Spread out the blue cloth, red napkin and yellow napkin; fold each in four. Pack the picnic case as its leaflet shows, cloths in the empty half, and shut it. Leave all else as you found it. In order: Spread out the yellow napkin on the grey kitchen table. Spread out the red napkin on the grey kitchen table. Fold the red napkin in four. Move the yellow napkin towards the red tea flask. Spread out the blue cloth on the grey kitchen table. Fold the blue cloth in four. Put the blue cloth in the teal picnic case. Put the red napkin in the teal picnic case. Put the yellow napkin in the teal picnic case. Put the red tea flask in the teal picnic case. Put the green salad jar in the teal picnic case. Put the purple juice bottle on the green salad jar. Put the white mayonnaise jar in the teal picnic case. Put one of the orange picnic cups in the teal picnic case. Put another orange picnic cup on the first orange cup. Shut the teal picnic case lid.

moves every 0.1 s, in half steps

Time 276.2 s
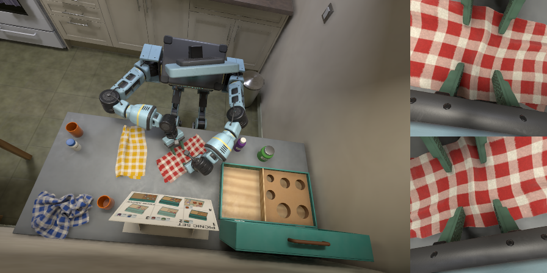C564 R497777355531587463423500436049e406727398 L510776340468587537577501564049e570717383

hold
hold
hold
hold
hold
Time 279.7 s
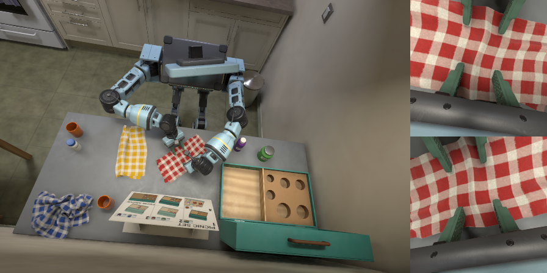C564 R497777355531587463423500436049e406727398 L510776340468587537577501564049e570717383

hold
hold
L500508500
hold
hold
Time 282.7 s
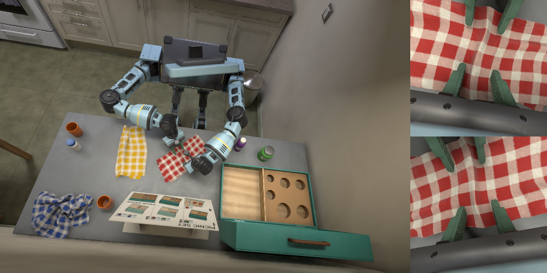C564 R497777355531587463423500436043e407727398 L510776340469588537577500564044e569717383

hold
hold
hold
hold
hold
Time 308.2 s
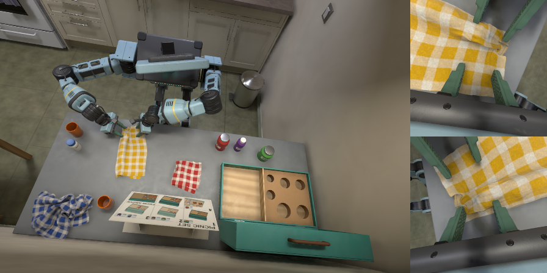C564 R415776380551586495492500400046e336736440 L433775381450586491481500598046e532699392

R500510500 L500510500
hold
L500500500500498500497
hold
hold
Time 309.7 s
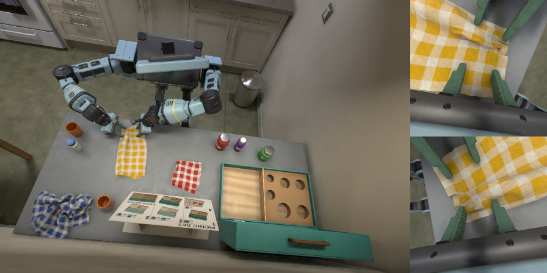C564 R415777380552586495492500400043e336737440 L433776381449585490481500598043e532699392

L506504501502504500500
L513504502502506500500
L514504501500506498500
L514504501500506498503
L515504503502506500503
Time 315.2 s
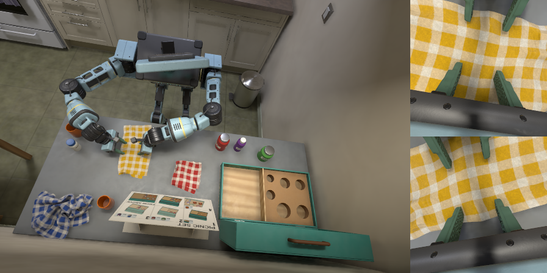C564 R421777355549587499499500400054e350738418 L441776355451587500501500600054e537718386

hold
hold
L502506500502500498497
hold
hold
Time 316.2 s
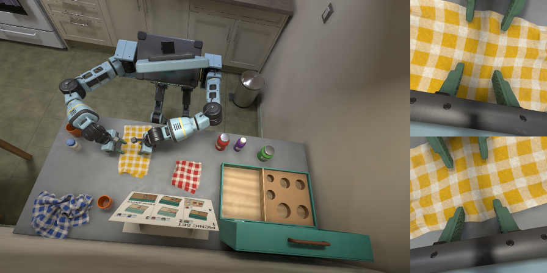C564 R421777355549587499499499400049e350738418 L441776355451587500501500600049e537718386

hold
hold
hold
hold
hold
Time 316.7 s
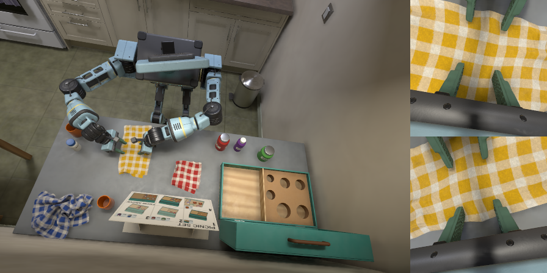C564 R421776355549587499499499400049e350738418 L441776355451587500501500600050e537717386

hold
hold
hold
hold
hold
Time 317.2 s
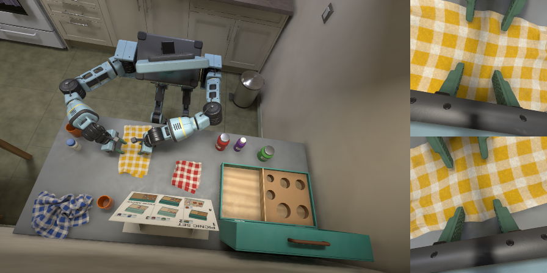C564 R421776355549587499499499400049e350738418 L441776355451587500501500600050e537717386

hold
hold
hold
hold
hold
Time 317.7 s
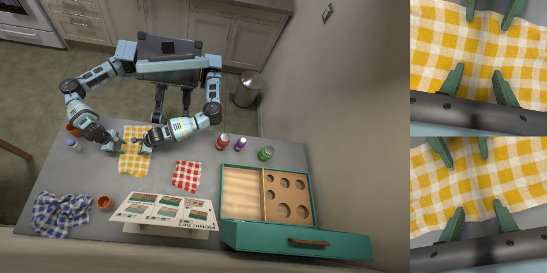C564 R421776355549587499499499400049e350738418 L441776355451587500501500600050e537717386

hold
hold
hold
hold
hold
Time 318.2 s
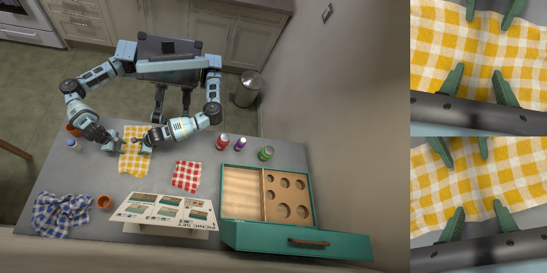C564 R421776355549587499499499400049e350738418 L441776355451587500501500600050e537717386

hold
hold
hold
hold
hold
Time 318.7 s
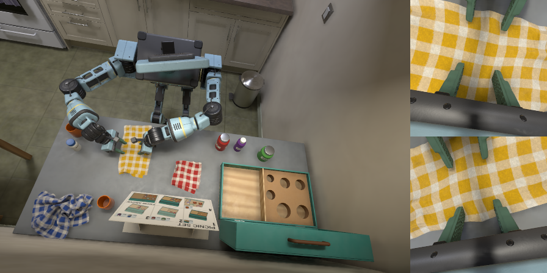C564 R421776355549587499499499400049e350738418 L441776355451587500501500600050e537717386

hold
hold
hold
hold
hold
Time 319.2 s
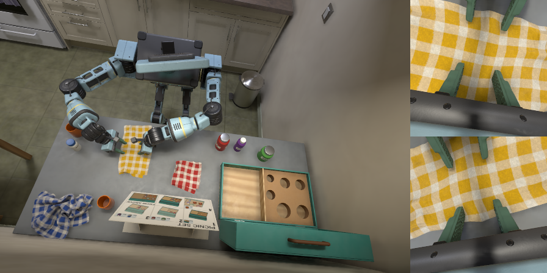C564 R421776355549587499499499400049e350738418 L441776355451587500501500600050e537717386

hold
hold
hold
hold
hold
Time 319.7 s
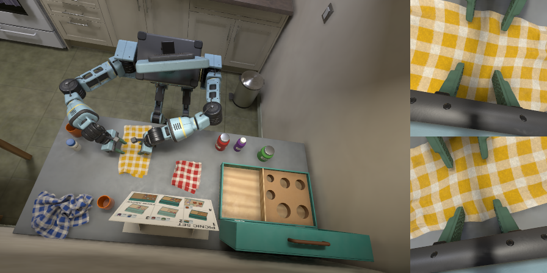C564 R421776355549587499499499400049e350738418 L441776355451587500501500600050e537717386

hold
hold
hold
hold
R500506500502500502494 L500506500502500500493
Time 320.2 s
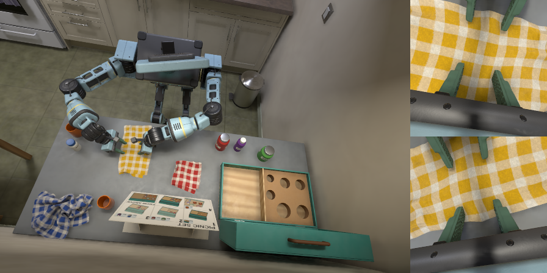C564 R421777355549587499499499400049e350738418 L441776355451587500501500600049e537717386

hold
hold
L500506500500500498500
R500506500500500500497
hold
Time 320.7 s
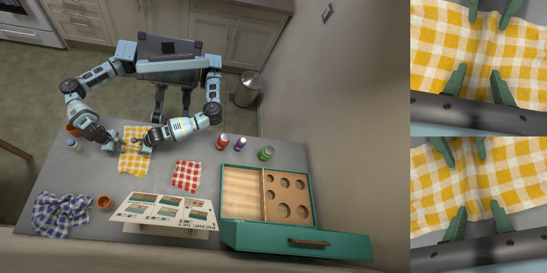C564 R421777355549587499499499400041e350738418 L441776355451587500500500600043e537717386

hold
R500506500502500502496 L500506500502500500494
hold
hold
hold
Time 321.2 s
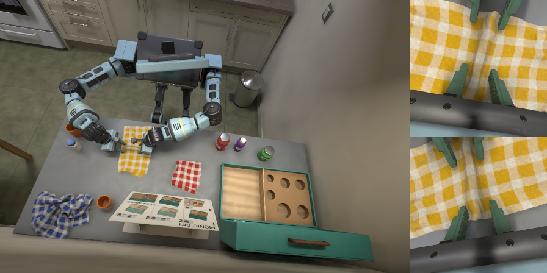C564 R421777355548587499499500400037e350738418 L441776355451587500500500600037e537717386

R500506500500498500494 L500506500500500500494
hold
hold
hold
R500506500502500500494 L500506500502500498494
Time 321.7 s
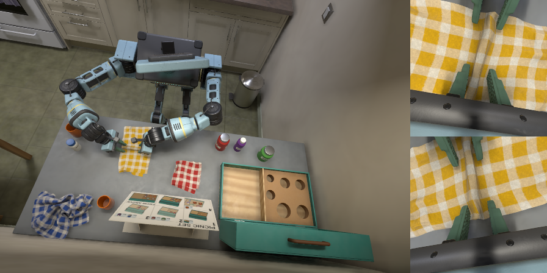C564 R421777355549587499500500400026e350738418 L441776355451587500500500600026e537717386

hold
hold
R500506500500500502500
R500506500500500502493 L500506500500502500494
hold
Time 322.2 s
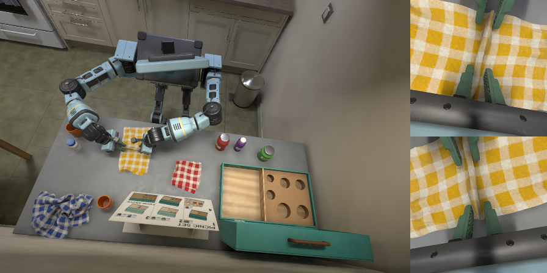C564 R421777355549587499500500400019e350738418 L441776355451587500501500600019e537717386

hold
hold
R500506500502500500494 L500506500502500500493
hold
hold
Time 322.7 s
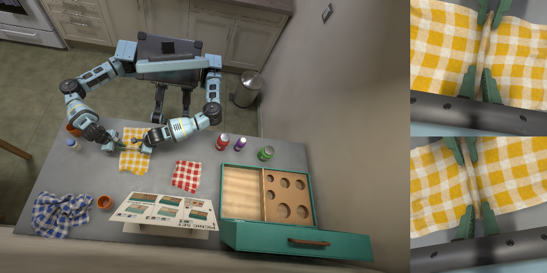C564 R421776355549587500500500400014e350738418 L441776355451587501501500600013e537717386

L500506502500500498500
R500506498500500502493 L500506500500500498494
R500506498500500502493 L500506500500500500494
L502506500502500500495
L502506500502500498495
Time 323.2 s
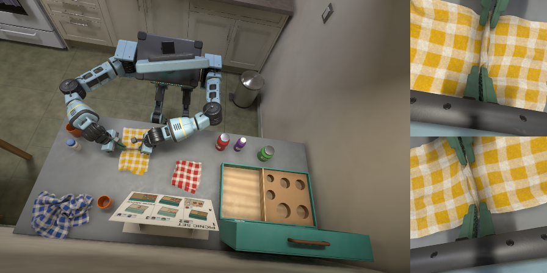C564 R421776355549587500500500400006e351738418 L441776355451587500501500600003e537717386

hold
hold
L500506500500500500500
hold
L502506502
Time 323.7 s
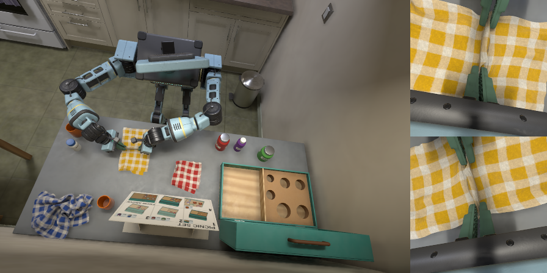C564 R421776355549587500500500400006e351738418 L441776355451587500501501600003e537717386

hold
hold
hold
hold
hold
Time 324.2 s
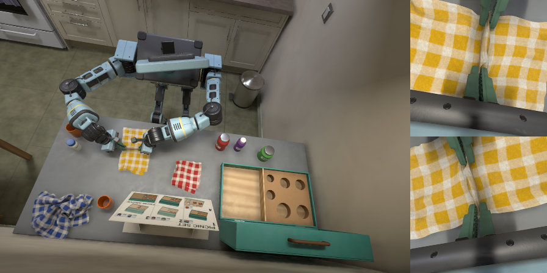C564 R421776355549587500500500400006e351738418 L441776355451587500501501600003e537717386

hold
hold
hold
hold
hold
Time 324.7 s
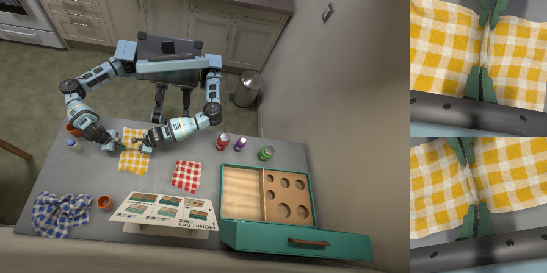C564 R421776355549587500500500400006e351738418 L441776355451587500501501600003e537717386

hold
hold
hold
hold
hold
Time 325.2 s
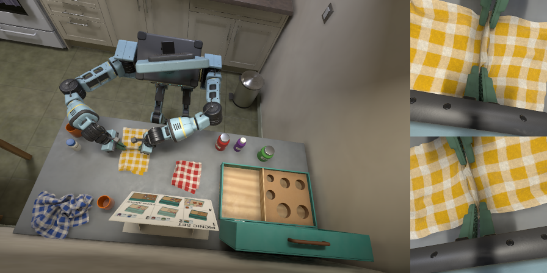C564 R421776355549587500500500400006e351738418 L441776355451587500501501600003e537717386

hold
hold
hold
hold
hold
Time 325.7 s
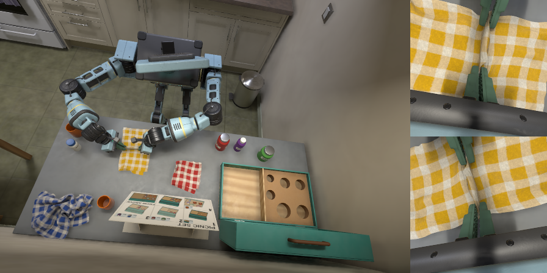C564 R421776355549587500500500400006e351738418 L441776355451587500501501600003e537717386

hold
hold
hold
hold
hold
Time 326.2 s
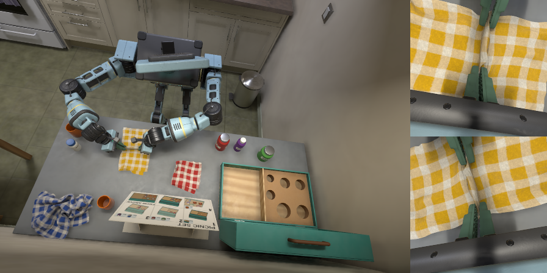C564 R421776355549587500500500400006e351738418 L441776355451587500501501600003e537717386

hold
hold
hold
hold
hold
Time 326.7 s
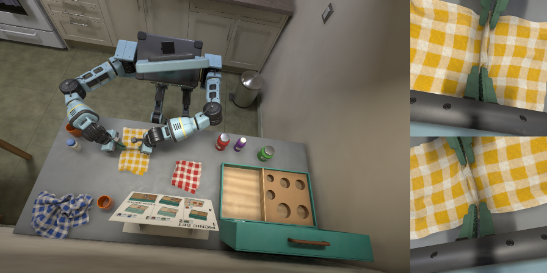C564 R421776355549587500500500400006e351738418 L441776355451587500501501600003e537717386

hold
hold
hold
hold
hold
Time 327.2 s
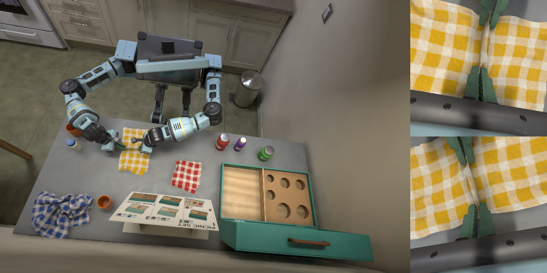C564 R421776355549587500500500400006e351738418 L441776355451587500501501600003e537717386

hold
hold
hold
hold
hold
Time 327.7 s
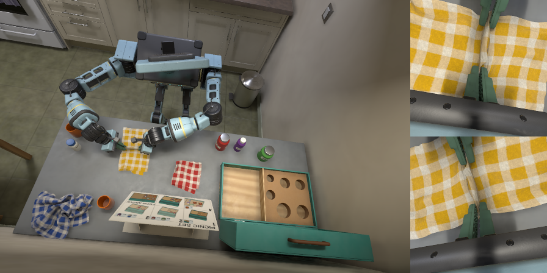C564 R421776355549587500500500400006e351738418 L441776355451587500501501600003e537717386

hold
hold
hold
hold
hold
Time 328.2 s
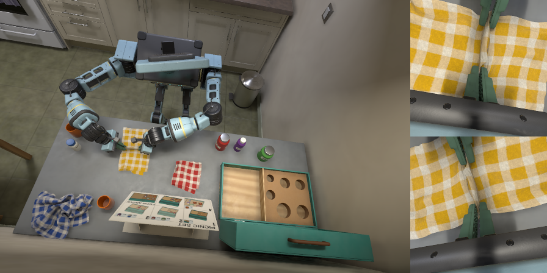C564 R421776355549587500500500400006e351738418 L441776355451587500501501600003e537717386

hold
hold
R500494500 L502492500
R500478500 L502478500
R500462498 L500462500
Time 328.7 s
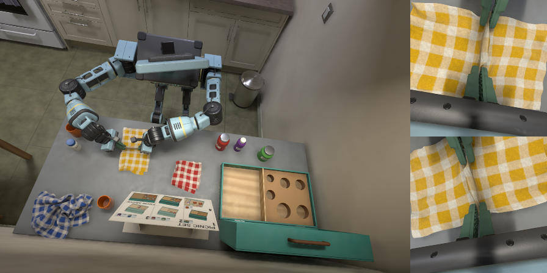C564 R421774355548588500500500400004e351737418 L441773355451587500501500600003e537716386

R500456500500500500495 L500456500
R500460500 L500460500
R500466500 L500468500
R500482500 L500480500
R500494500
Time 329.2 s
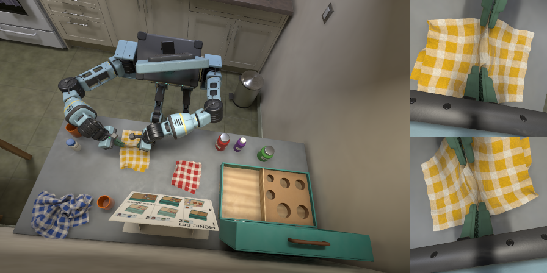C564 R421766355548587500500500400002e351734417 L441764355451587500501500600003e537712387

hold
hold
hold
hold
R498494500 L502496500
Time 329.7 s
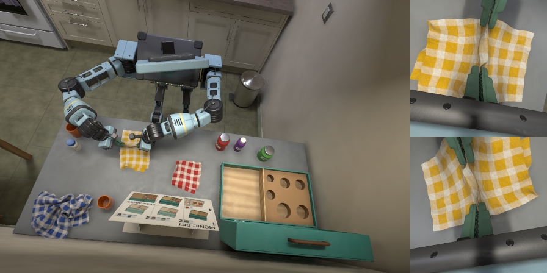C564 R421765355548588500500500400002e351734417 L441764355451587500501500600003e537712387

R498488500 L502490500
R500478498e500484500 L500478498
R500468500 L500468498
R500456500 L500456500e493472507
R500446500 L500444500e496466511
